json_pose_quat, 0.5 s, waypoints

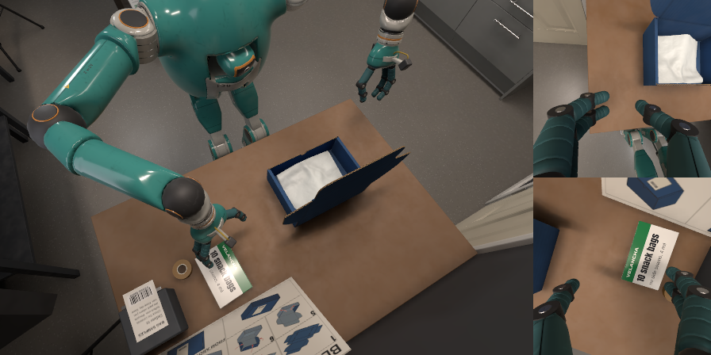R 619 -251 123, 19 11 -97, 41 -91 -2, 120, tips 0 -69 146, 12 68 147, -12 68 147. L 446 303 174, 32 -18 -93, -6 -98 17, 35, tips 0 27 146, 12 -26 147, -12 -25 147. Base. Camera 780 -229 808, -35 20 -92, 47 89 1
{"right": {"position": [0.619, -0.251, 0.123], "rotation": [0.034, -0.971, -0.209, -0.107], "gripper": 0.120, "thumb": [0.000, -0.069, 0.146], "index": [0.012, 0.068, 0.147], "middle": [-0.012, 0.068, 0.147]}, "left": {"position": [0.446, 0.303, 0.174], "rotation": [0.091, 0.982, -0.016, 0.166], "gripper": 0.035, "thumb": [0.000, 0.027, 0.146], "index": [0.012, -0.026, 0.147], "middle": [-0.012, -0.025, 0.147]}, "base": [0.000, 0.000, 0.000]}

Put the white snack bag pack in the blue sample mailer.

{"right": {"position": [0.674, -0.298, 0.090], "rotation": [0.006, -0.995, -0.054, -0.088], "thumb": [0.000, -0.070, 0.145]}, "left": {"position": [0.446, 0.303, 0.175], "gripper": 0.036, "middle": [-0.012, -0.026, 0.147]}}
